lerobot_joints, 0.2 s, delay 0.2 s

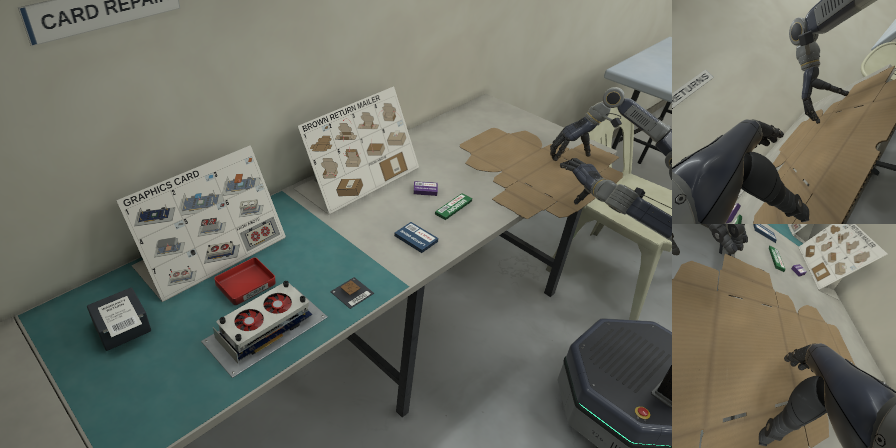R joints 15 38 -26 80 38 -88 -36, 545 -106 844, -6 -5 -100, 58 81 -7, 96, tips 15 -12 123, 21 106 124, 4 106 126, -13 107 122, -28 104 102. L joints 15 -27 -12 127 46 -39 -61, 415 105 888, 60 -18 -78, -66 43 -61, 96, tips 15 12 123, 21 -106 124, 4 -106 125, -13 -107 122, -28 -104 102. Torso joints 549. Base. Camera -289 1687 1988, 60 -50 -63, -64 -77 0
{"right_j1.pos": 15.0, "right_j2.pos": 38.0, "right_j3.pos": -26.2, "right_j4.pos": 79.7, "right_j5.pos": 38.5, "right_j6.pos": -88.2, "right_j7.pos": -36.4, "right_grip.pos": 100, "right_thumb_x.pos": 15.0, "right_thumb_y.pos": -12.3, "right_thumb_z.pos": 123.0, "right_index_x.pos": 21.1, "right_index_y.pos": 106.0, "right_index_z.pos": 124.1, "right_middle_x.pos": 4.3, "right_middle_y.pos": 106.4, "right_middle_z.pos": 125.5, "right_ring_x.pos": -12.5, "right_ring_y.pos": 106.7, "right_ring_z.pos": 121.6, "right_little_x.pos": -28.1, "right_little_y.pos": 104.4, "right_little_z.pos": 102.2, "left_j1.pos": 15.3, "left_j2.pos": -27.3, "left_j3.pos": -11.8, "left_j4.pos": 126.6, "left_j5.pos": 45.7, "left_j6.pos": -38.5, "left_j7.pos": -60.8, "left_grip.pos": 100, "left_thumb_x.pos": 15.0, "left_thumb_y.pos": 12.3, "left_thumb_z.pos": 123.0, "left_index_x.pos": 21.1, "left_index_y.pos": -105.9, "left_index_z.pos": 124.2, "left_middle_x.pos": 3.8, "left_middle_y.pos": -106.0, "left_middle_z.pos": 125.0, "left_ring_x.pos": -12.5, "left_ring_y.pos": -106.9, "left_ring_z.pos": 121.6, "left_little_x.pos": -28.1, "left_little_y.pos": -104.4, "left_little_z.pos": 102.2, "t1.pos": 548.8, "forward.pos": 0.0, "left.pos": 0.0, "turn_left.pos": 0.0}

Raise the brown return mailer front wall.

{"right_j1.pos": 11.1, "right_j2.pos": 41.5, "right_j3.pos": -27.5, "right_j4.pos": 73.0, "right_j5.pos": 46.1, "right_j6.pos": -88.2, "right_j7.pos": -48.6, "right_grip.pos": 100, "right_thumb_x.pos": 14.9, "right_thumb_y.pos": -12.0, "right_thumb_z.pos": 123.1, "right_index_x.pos": 21.1, "right_index_y.pos": 105.6, "right_index_z.pos": 124.3, "right_middle_x.pos": 4.2, "right_middle_y.pos": 106.6, "right_middle_z.pos": 125.5, "right_ring_x.pos": -12.6, "right_ring_y.pos": 106.7, "right_ring_z.pos": 121.6, "right_little_x.pos": -28.2, "right_little_y.pos": 104.3, "right_little_z.pos": 102.2, "left_j1.pos": 4.8, "left_j2.pos": -37.5, "left_j3.pos": -7.8, "left_j4.pos": 118.4, "left_j5.pos": 94.1, "left_j6.pos": -27.6, "left_j7.pos": -115.2, "left_grip.pos": 100, "left_thumb_x.pos": 15.0, "left_thumb_y.pos": 12.0, "left_thumb_z.pos": 123.1, "left_index_x.pos": 21.1, "left_index_y.pos": -105.7, "left_index_z.pos": 124.2, "left_middle_x.pos": 3.9, "left_middle_y.pos": -106.0, "left_middle_z.pos": 125.0, "left_ring_x.pos": -12.6, "left_ring_y.pos": -106.9, "left_ring_z.pos": 121.5, "left_little_x.pos": -28.2, "left_little_y.pos": -104.4, "left_little_z.pos": 102.2, "t1.pos": 548.4, "forward.pos": 0.1, "left.pos": 0.0, "turn_left.pos": 0.0}
